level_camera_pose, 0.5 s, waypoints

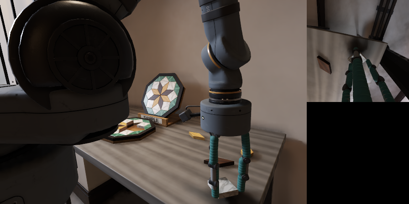R 148 282 354, 1 100 0, 20 0 -98, 58. Base. Camera 317, -1 21 98, 100 6 0
R537570339501600500520500402058 B500500500

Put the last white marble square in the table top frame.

R513562381501600500518500402054
